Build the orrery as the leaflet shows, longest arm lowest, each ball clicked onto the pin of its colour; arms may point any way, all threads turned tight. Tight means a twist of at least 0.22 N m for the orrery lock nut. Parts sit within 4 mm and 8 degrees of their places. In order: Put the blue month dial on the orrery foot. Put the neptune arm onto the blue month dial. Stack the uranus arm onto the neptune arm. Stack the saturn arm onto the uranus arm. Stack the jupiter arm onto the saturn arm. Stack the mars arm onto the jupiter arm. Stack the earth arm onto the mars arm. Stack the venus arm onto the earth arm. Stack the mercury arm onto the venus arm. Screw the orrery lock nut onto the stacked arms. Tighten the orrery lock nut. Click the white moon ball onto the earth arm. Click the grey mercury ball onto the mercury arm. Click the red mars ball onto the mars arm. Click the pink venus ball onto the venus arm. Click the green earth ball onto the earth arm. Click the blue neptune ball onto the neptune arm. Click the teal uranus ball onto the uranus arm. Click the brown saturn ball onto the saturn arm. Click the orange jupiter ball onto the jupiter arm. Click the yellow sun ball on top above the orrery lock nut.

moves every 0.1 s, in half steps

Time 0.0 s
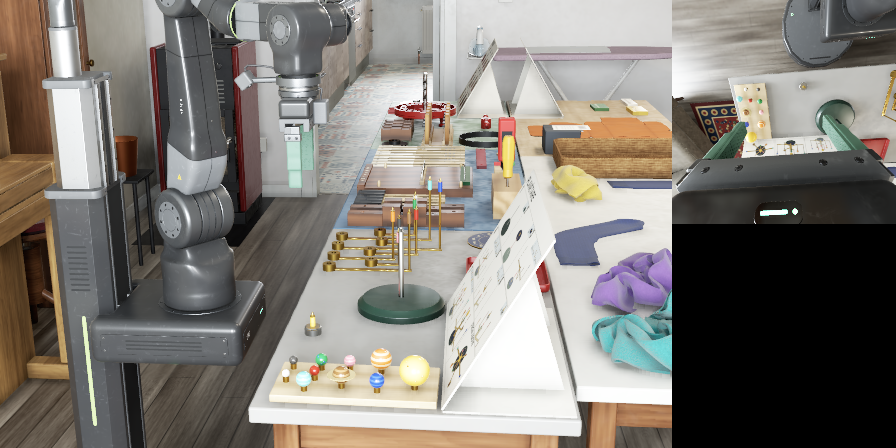C517 R484593620500600500511500599110e432521695

R500500502
R503490507
R510474516
R524476538500504502500
R544494566501508504500
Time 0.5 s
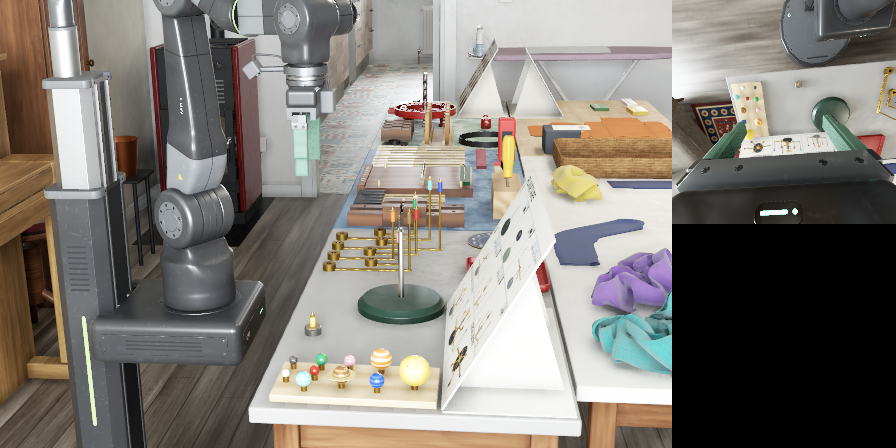C517 R488589625499600500513500599110e431521696

R555514584501510506500
R559526586501512508500
R559530586501512506500
R559532586503514507500
R557532586503514507500
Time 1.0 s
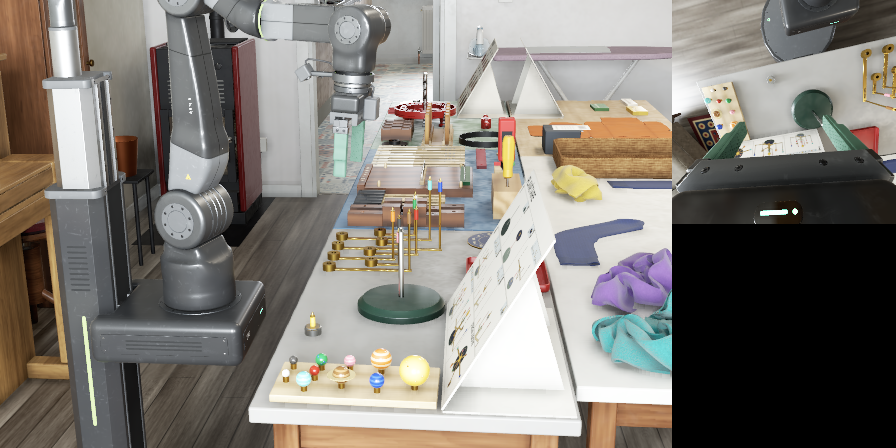C517 R504596649492600502525501597110e432521697

R557532586503514509491
R557532588505514509500
R557532586505516507479
R557532586505516507500
R557532586505516509487
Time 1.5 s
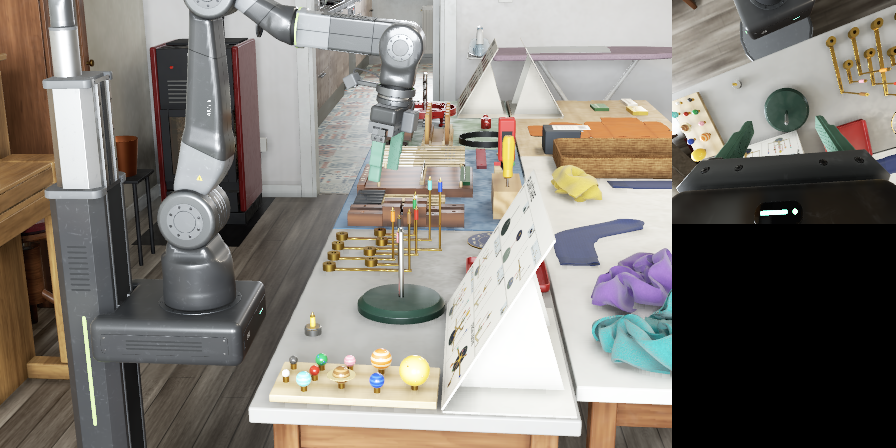C517 R520605672484599506538501592079e444522697

R559532588505516509500
R559532588505516507487
R559532586507518507500
R559532586507518507487
R559532586507516507500
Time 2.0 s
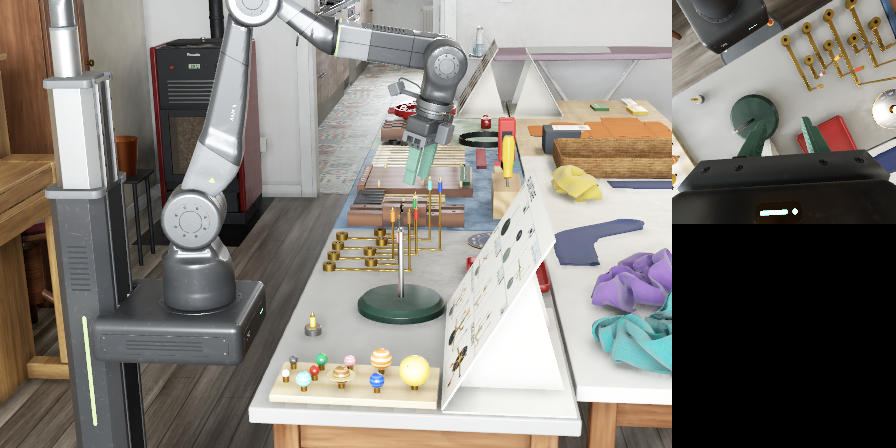C517 R536614696477597513552501585050e461526701

R557532588507516507488
R557532588507518507500
R559532586507518507500
R559530586507516507500
R557530586507516505500
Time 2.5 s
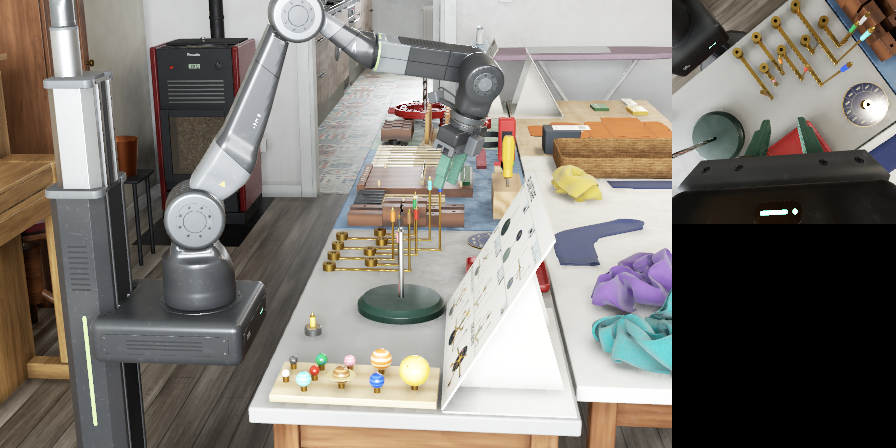C517 R553622719473594522564501577038e479534708

R557532586507516505500
R559532586507516505500
R561532587509516506500
R559530586509516506500
R559532586507516505500
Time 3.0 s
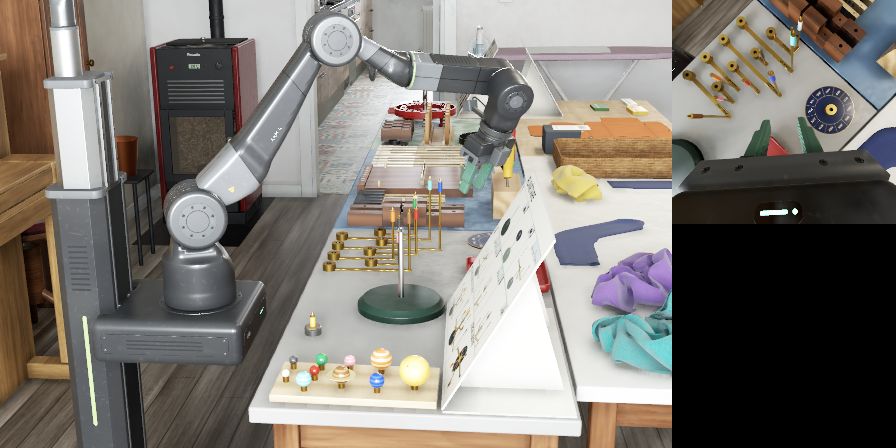C517 R567630741471591531574501567038e496547717

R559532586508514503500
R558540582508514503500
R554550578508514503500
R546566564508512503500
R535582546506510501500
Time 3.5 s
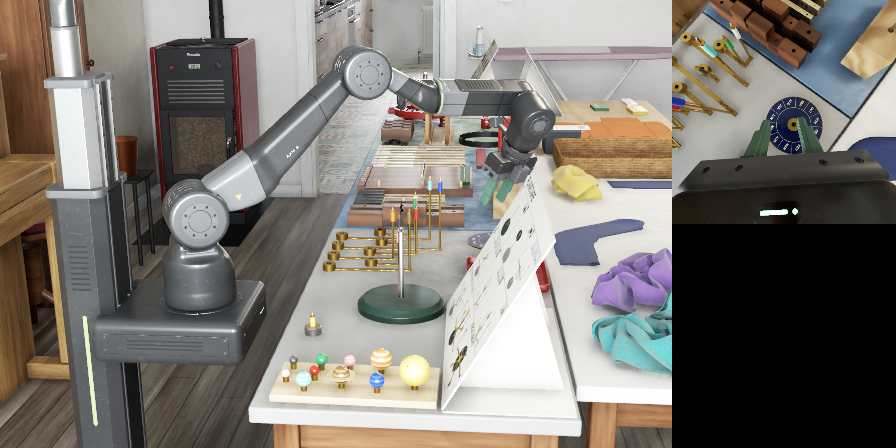C517 R583645764471587539582501558038e510565727

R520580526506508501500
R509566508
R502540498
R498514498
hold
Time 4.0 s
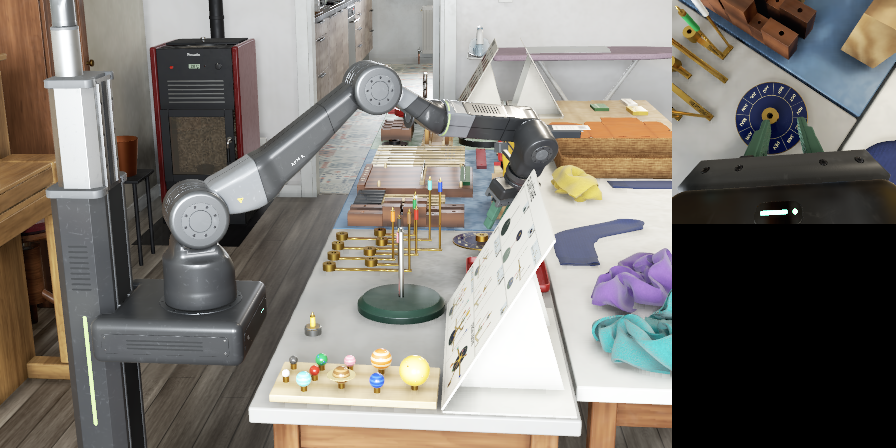C517 R585657766472586542583500555038e515573728

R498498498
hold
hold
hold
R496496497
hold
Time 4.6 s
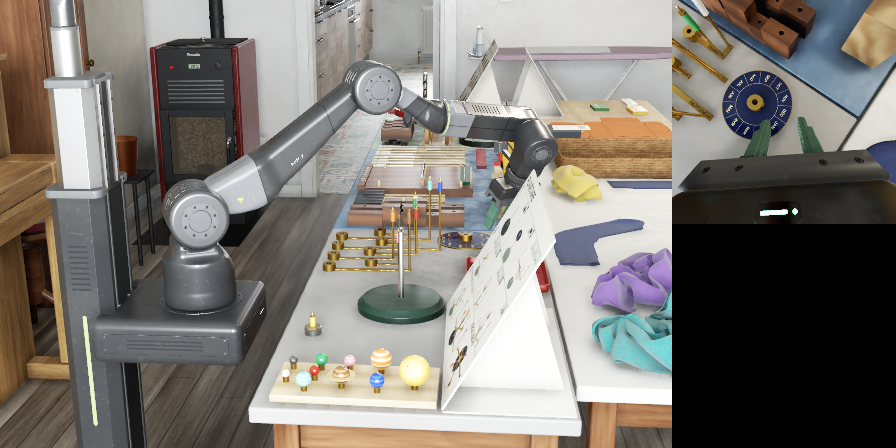C517 R585657766472586542583500555038e515572728

hold
hold
R486484500
R467472503
R438476510
R417492515
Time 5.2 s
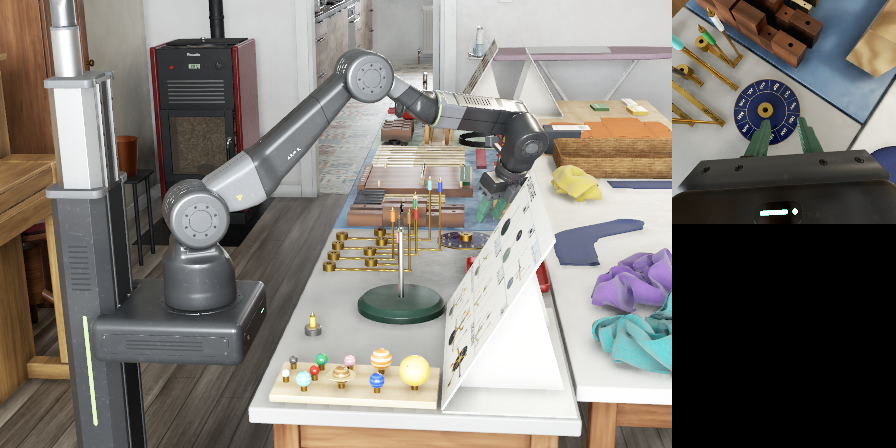C517 R578654767472586542583500555038e509565728

R431510511
R463522504
R486520502
hold
hold
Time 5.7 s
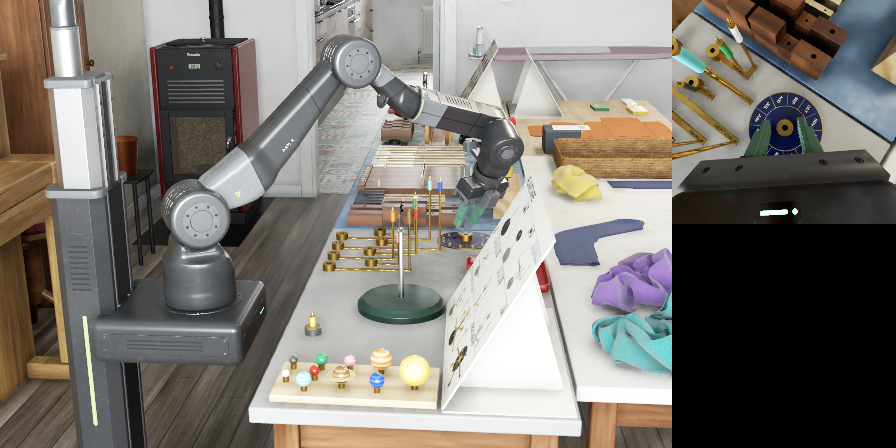C517 R568657769472586542583500555038e504559729

hold
R496514499
R494532499
R494536499
R498528500
R498516500
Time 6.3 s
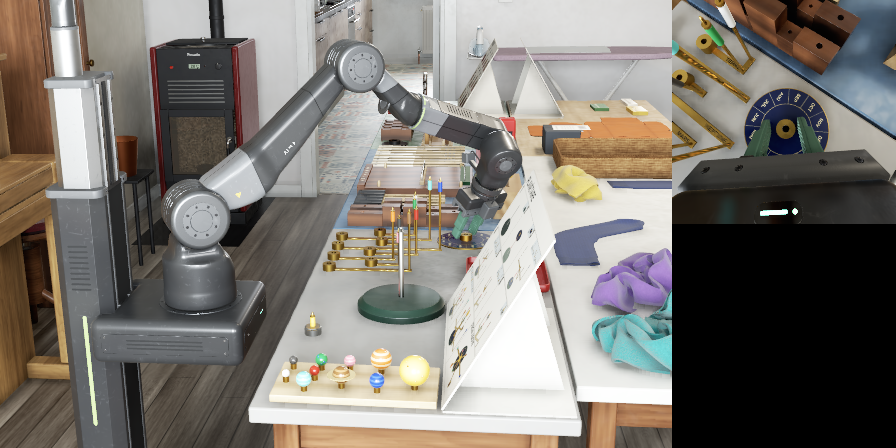C517 R567664769472586542583500555038e506562730

hold
hold
R498496498500500500477
hold
hold
hold
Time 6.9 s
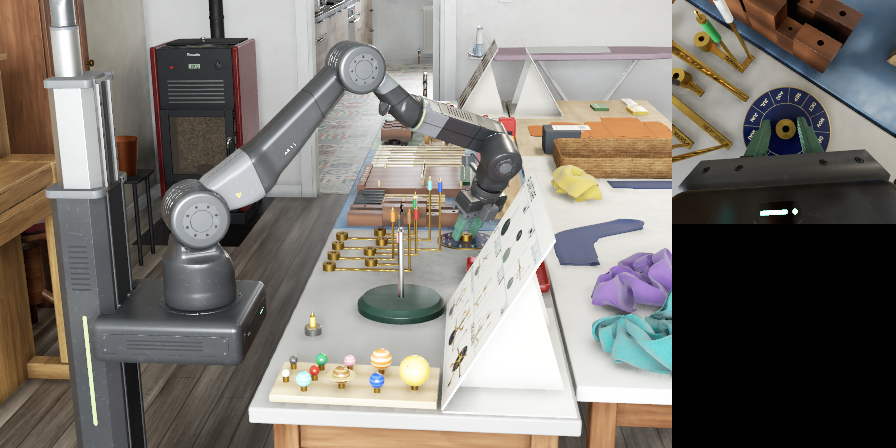C517 R567665769472586542583500555028e507562730

hold
hold
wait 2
R498476500
R498448500
R498416498
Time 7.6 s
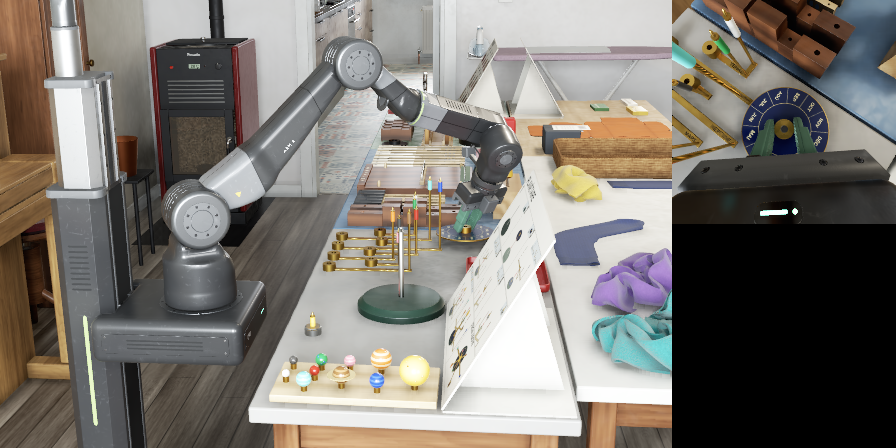C517 R567658770472586542583500555027e505560730

R498394498
R498384498
R499384496
R494388487
R488394472500502500500
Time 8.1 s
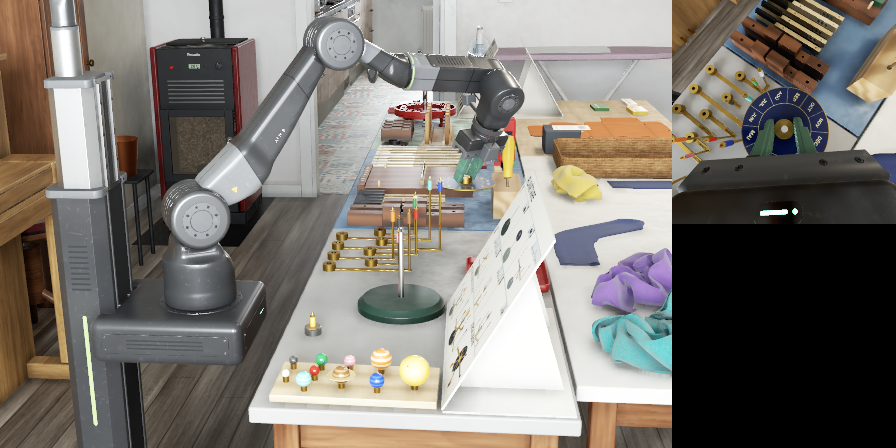C517 R567631768472587541583500555027e496550726

R478410446
R468432424500504500500
R462460407
R457480400500504500500
R456492396500506500500
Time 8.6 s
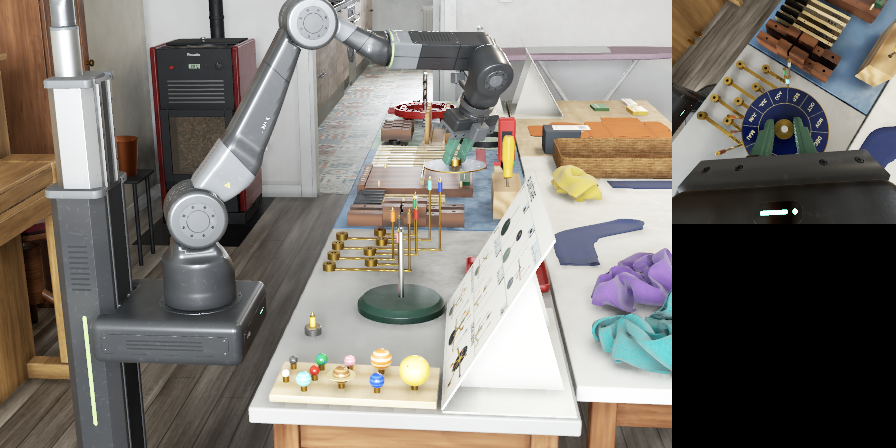C517 R557616745474587543586500552027e484538715

R456496396500506500500
R458496396500504500500
R458496396500504500500
R456496394500506500500
R456498394500506500500
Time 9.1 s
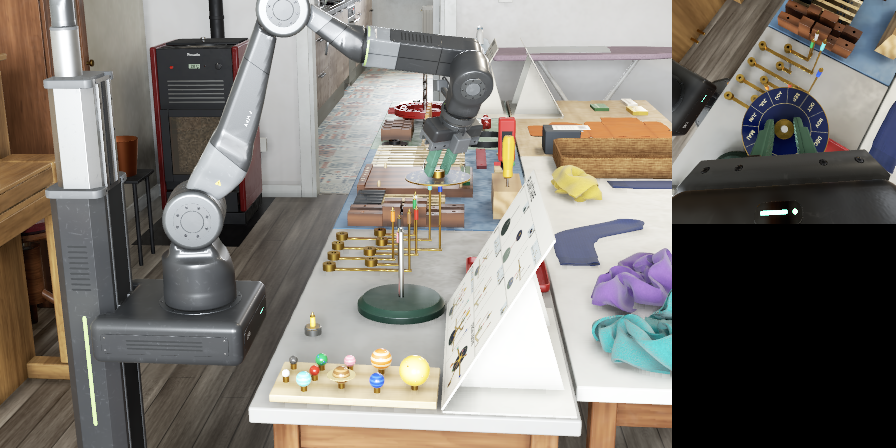C517 R546615717477586545588499547027e474531703

R458498396500504500500
R458496398500504502500
R458496396498506502500
R458498396498506500500
R458498396500504500500
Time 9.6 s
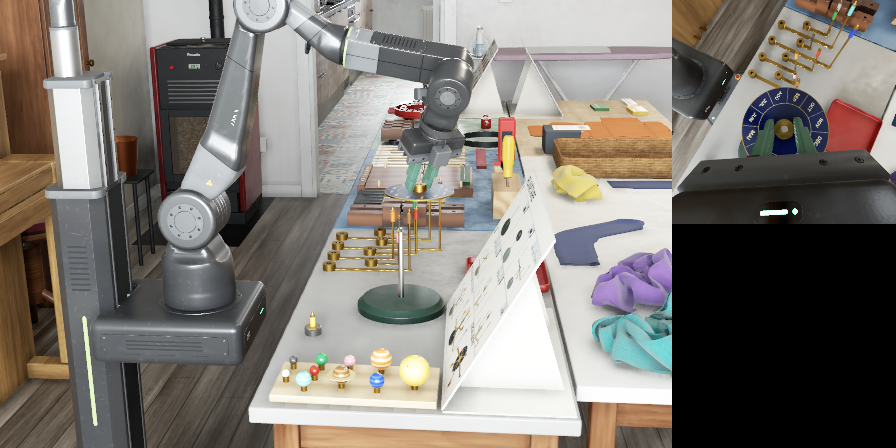C517 R536615692479587545590500543027e467528693

R458500398500504500500
R459512402
R463524413500502500500
R477534444
R490534476
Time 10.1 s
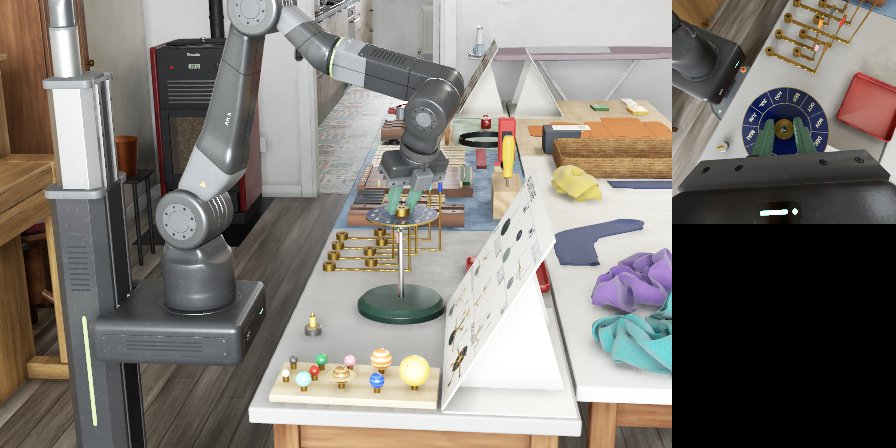C517 R526620668480586547592499540027e466529685

R497522495498500502500
hold
hold
hold
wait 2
R499498504
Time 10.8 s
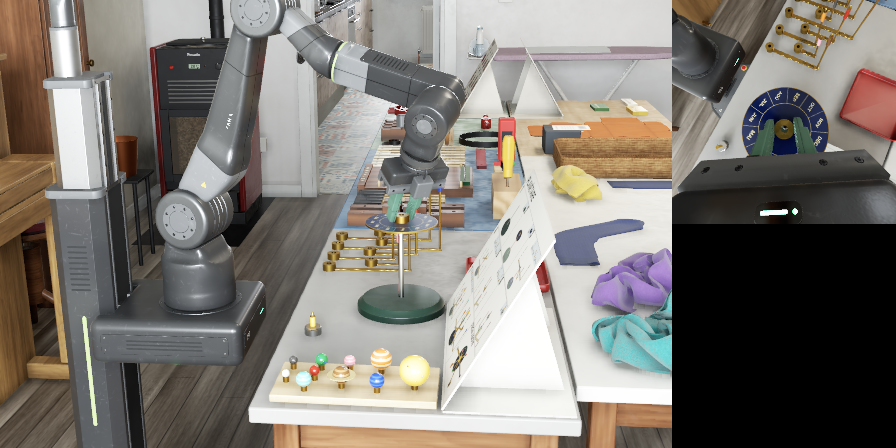C517 R526623667480587546592500540027e467530684

hold
hold
hold
R495506503
R495516505502500502500
R495522505501500504500
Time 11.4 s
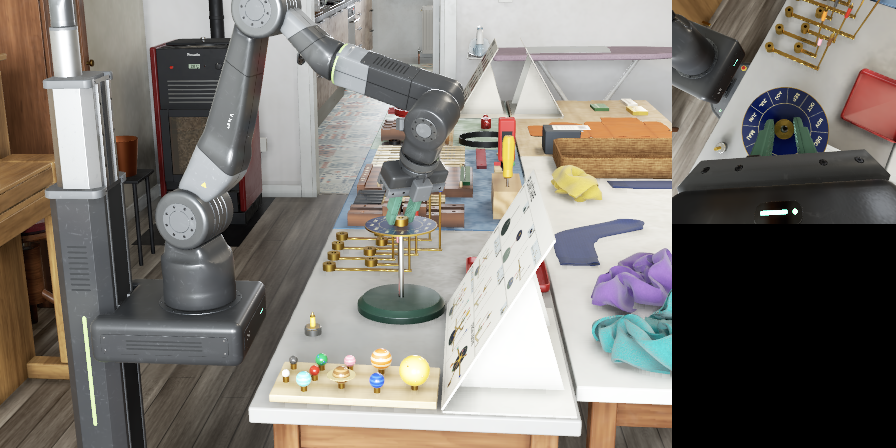C517 R525626668479586546592501540027e468530684

R498528502
R498548500
R498568502
R498582502
R498588502
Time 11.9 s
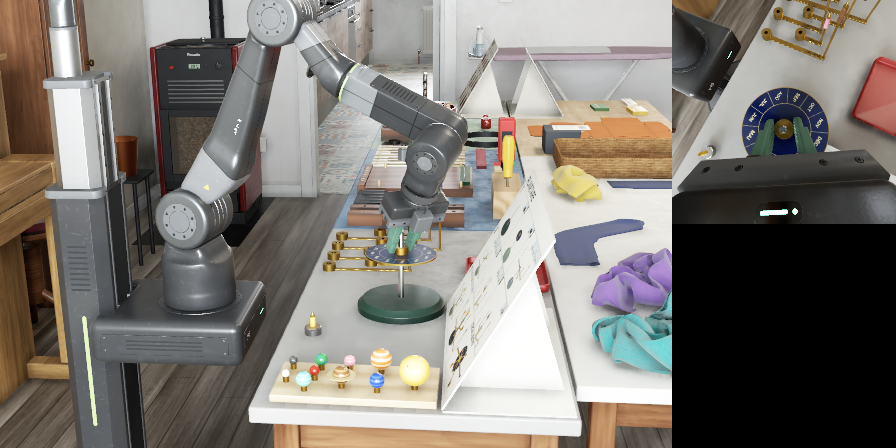C517 R526641668478586546592502540027e476534681

R498582502
R498570502
R498550502
R498532502
R498514502
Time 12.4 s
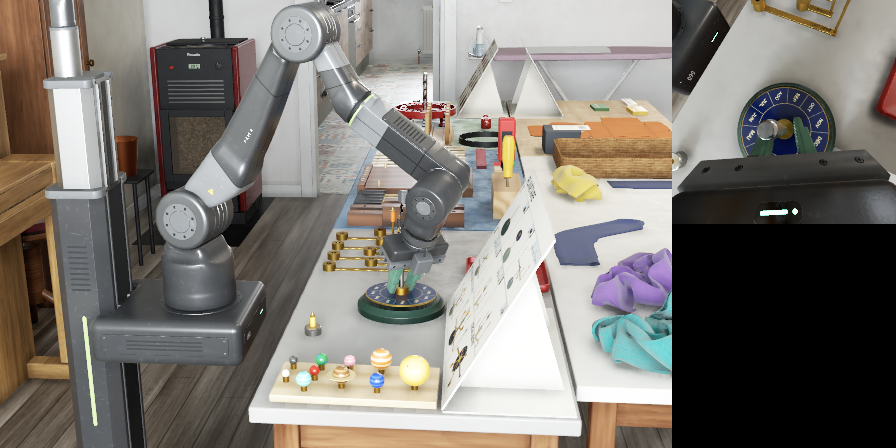C517 R526658668478586546592502540027e485540678

hold
hold
R498502502500500502513
hold
hold
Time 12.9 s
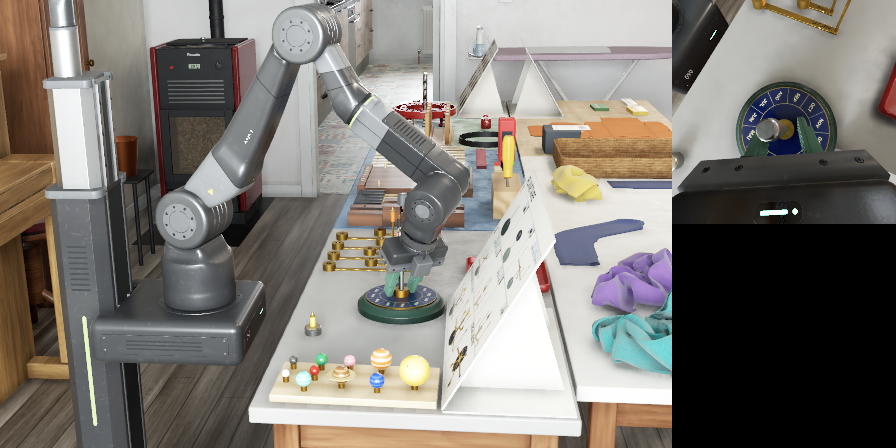C517 R525660668478586546591501540040e486541677

R498500502
hold
hold
R498476502
R497452504
R494426511500502498500
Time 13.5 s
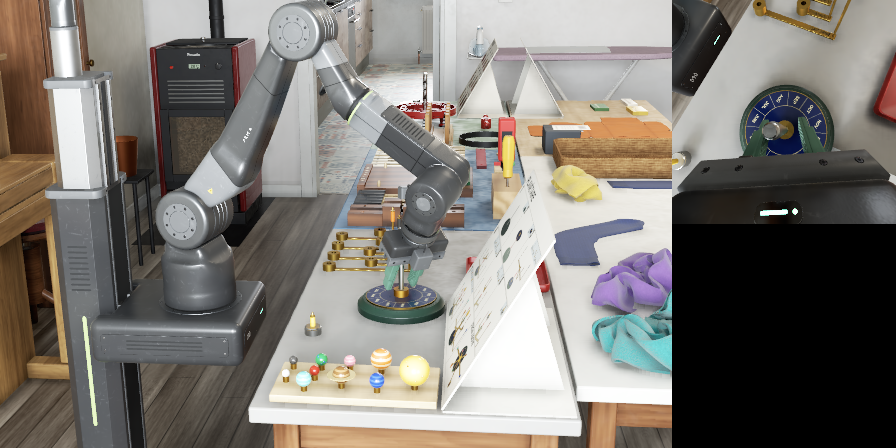C517 R525655669478586546592502540040e483539679

R493410521500504500500
R485408540500508500500
R480420562500510500500
R473442581500512500500
R469462592500514500500
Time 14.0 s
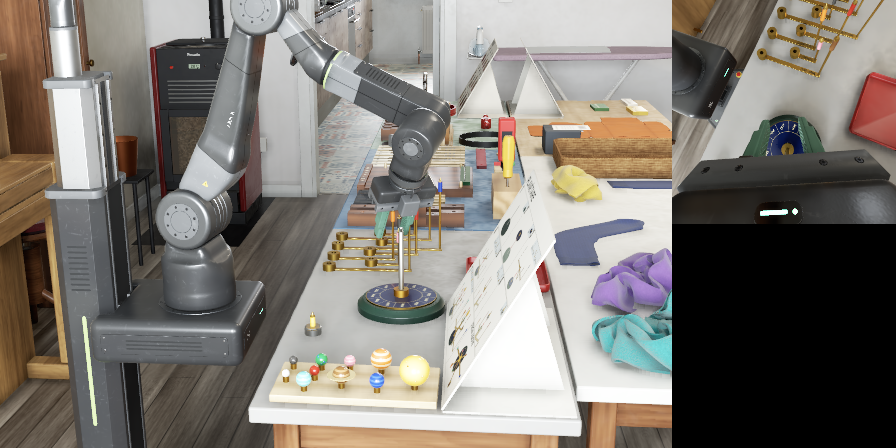C517 R521634682482586547594502533040e465528689

R466478598500516498500
R465490602500518498500
R465502602500518500500
R466508600502518500497
R466512600502518498497
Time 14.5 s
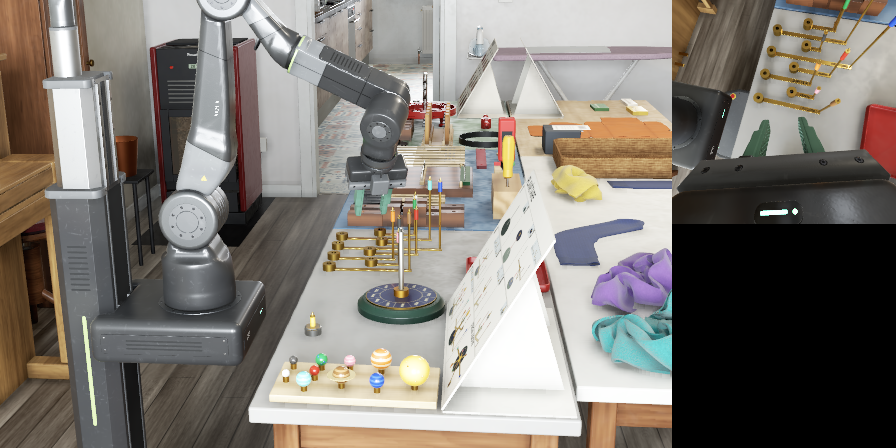C517 R512632709490586549598501517040e447522699

R466512600500518498500
R468514600500516500500
R468516600500516500500
R468520598500518498500
R468524596502518498500
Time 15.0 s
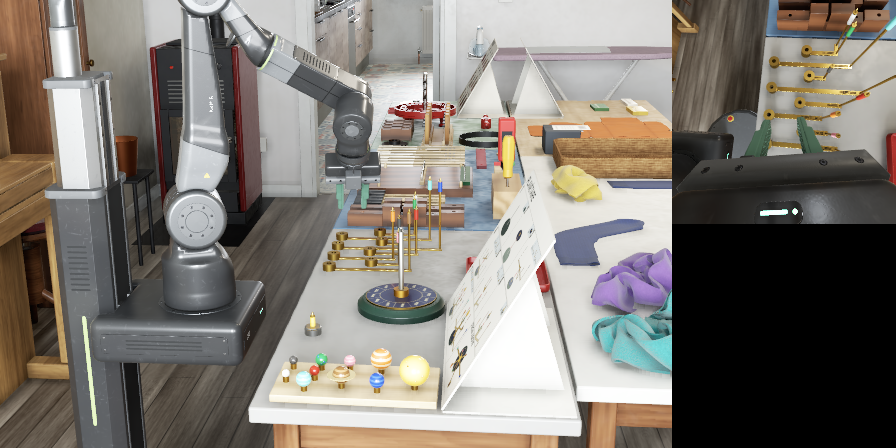C517 R504636737499587550600500501037e436521703

R469532594502516500500
R471540591500514500500
R475556579500512498500
R480570562502510498500
R488568535
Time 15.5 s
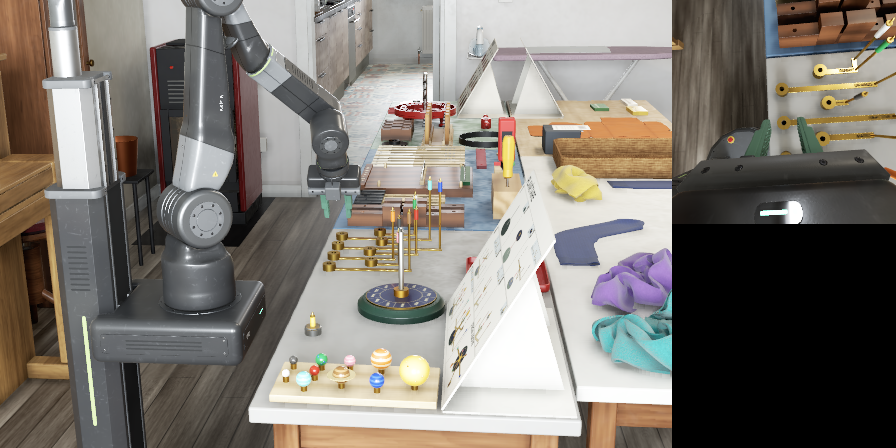C517 R496649759506587550599500489037e442522711

R496552510500502500500
R500528500
R500510498
hold
hold
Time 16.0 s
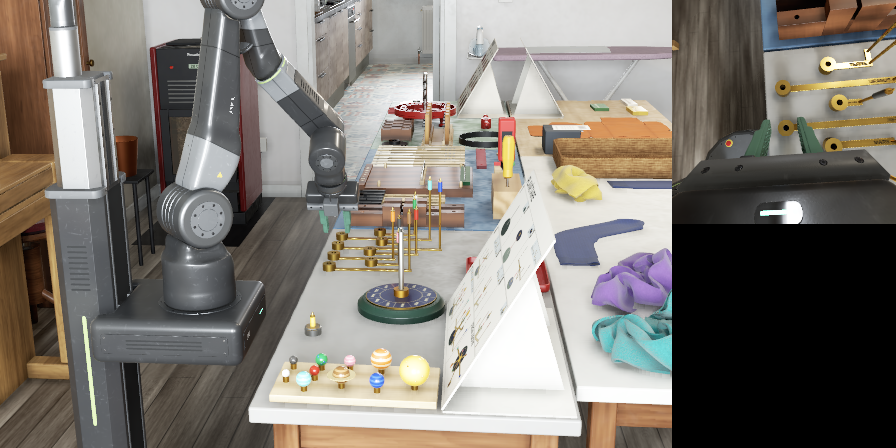C517 R496657761506587550599500488037e449524715

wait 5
R502516498
R503534496
R502538498
R500530498
R498518498
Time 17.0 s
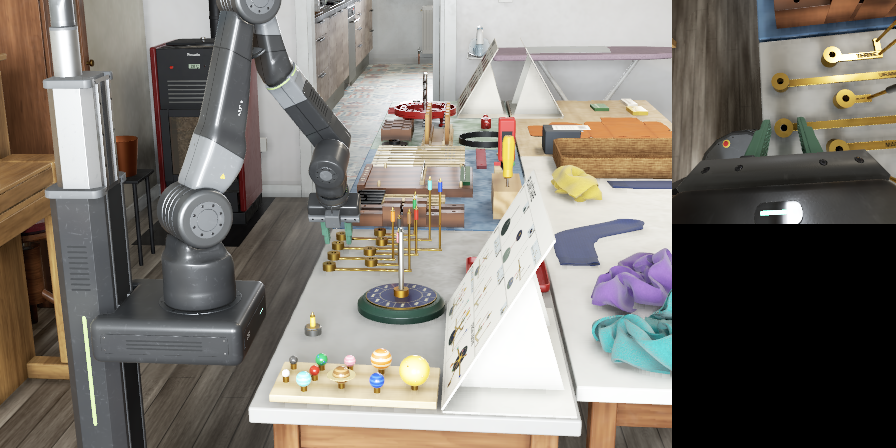C517 R497664760506587550599500488037e457527720

hold
hold
R500498500500500500478
hold
hold
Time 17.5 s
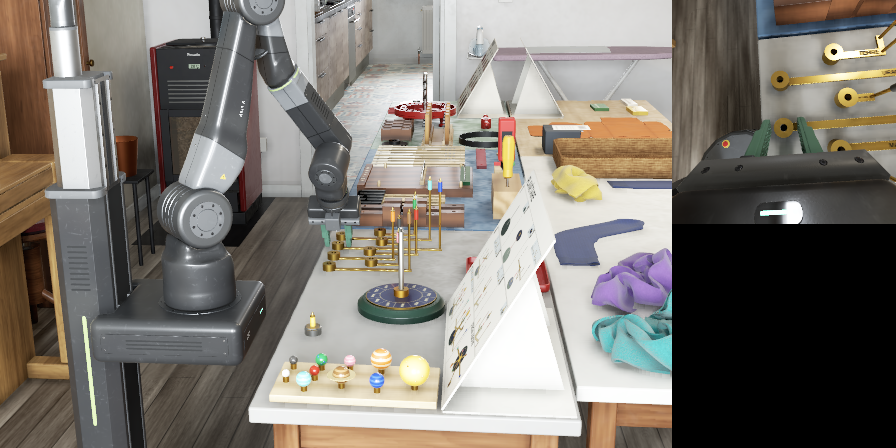C517 R496665760506587549599500488031e458527720

hold
hold
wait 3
R498478498
R498454498
R501428494
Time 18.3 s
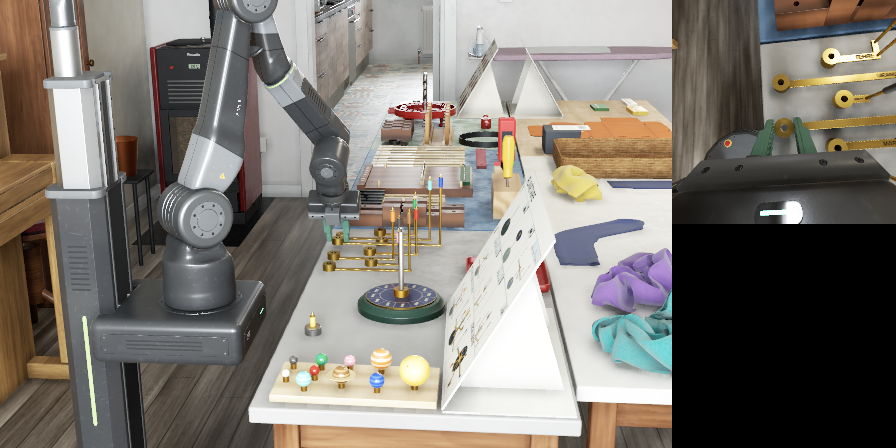C517 R496662760505587549599501488027e453525717

R504410488500498498500
R506402477500490498500
R510404465500480498500
R516414450500472498500
R520426436500468500500
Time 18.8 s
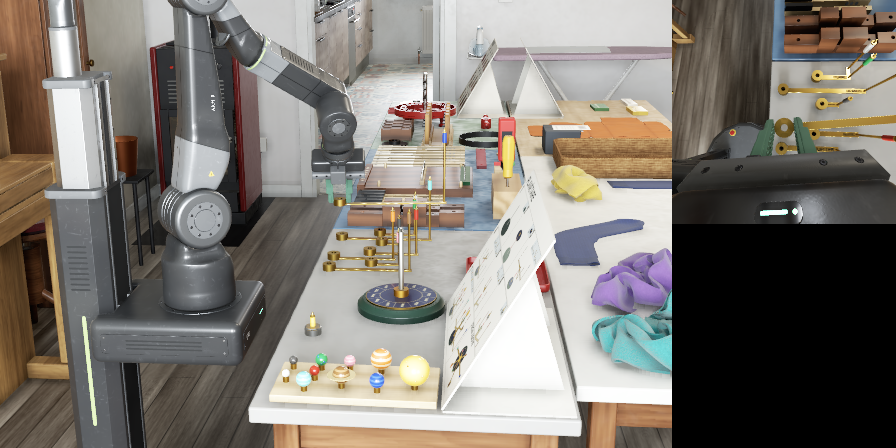C517 R498636753499587550600500501027e433521704

R524438425500466500500
R525450419500466500500
R528464415500466498500
R528474413500464498500
R528482411500464500500
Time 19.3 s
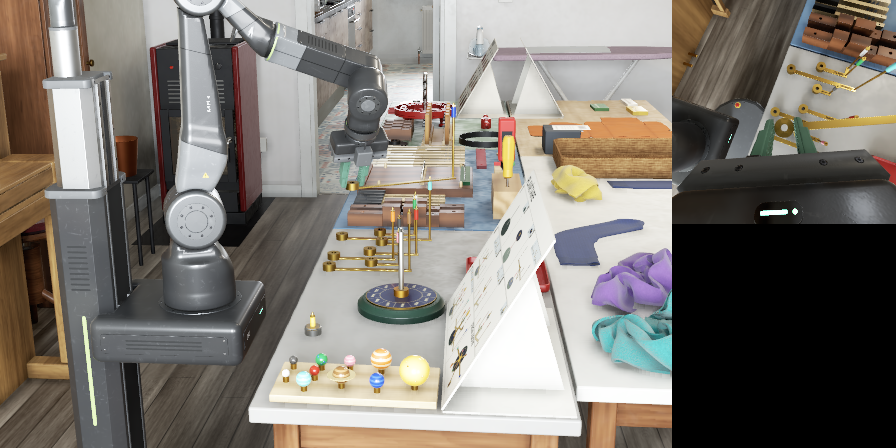C517 R505623730484587547594500533027e436521702

R528486411500464500500
R528490411500464500500
R526490413500464500500
R528490411500464500500
R529492409500464500500
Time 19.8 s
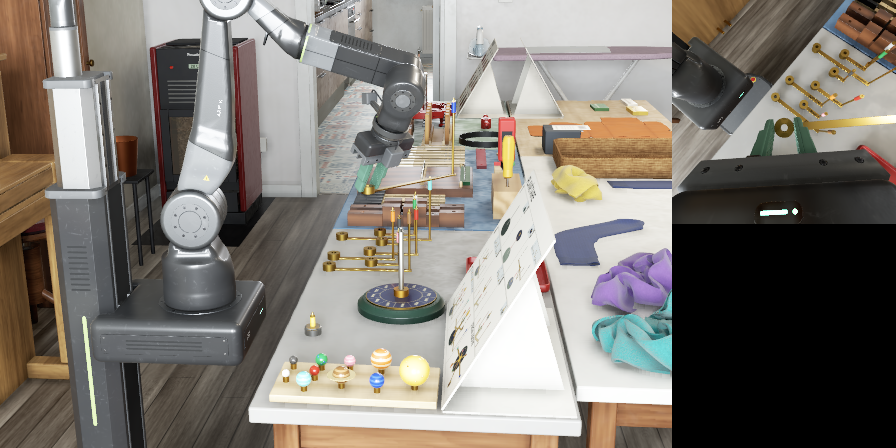C517 R512619706469587539578500562027e451523700

R529494405500464500500
R532494404502466498500
R532494402502466498500
R532498400500466500500
R532506404500470500500
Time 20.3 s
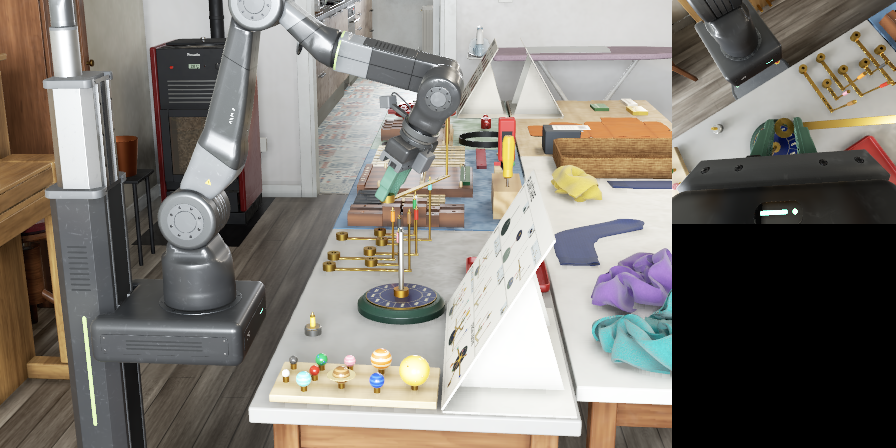C517 R521617680458587527555500584027e466528693

R528516415500476500500
R517528446500484500500
R507532479
R501522496
hold
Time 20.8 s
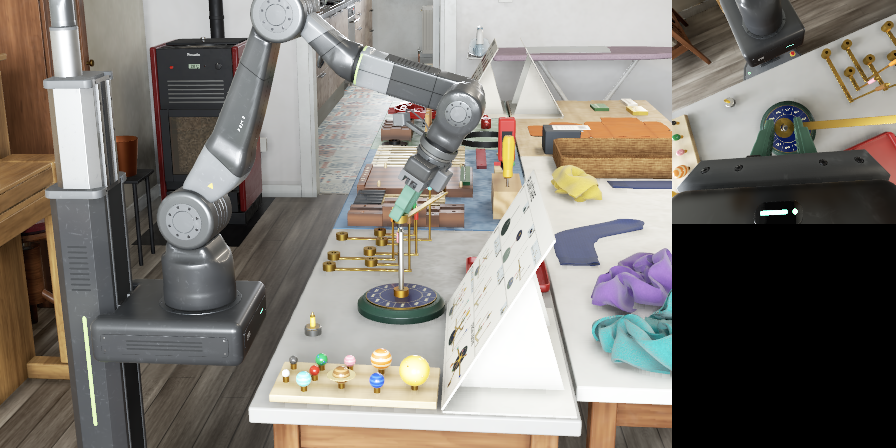C517 R525623667455586522545501589027e475532689

R498500502502500498500
hold
R500500502
R500508502
R500518502
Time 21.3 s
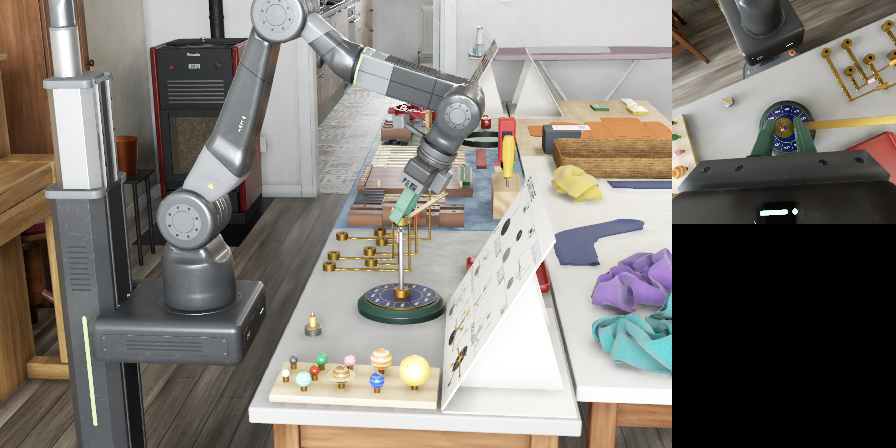C517 R525624667455587522545500589027e475533689

R500524500
R500528500
R498542502
R498558502
R498572500
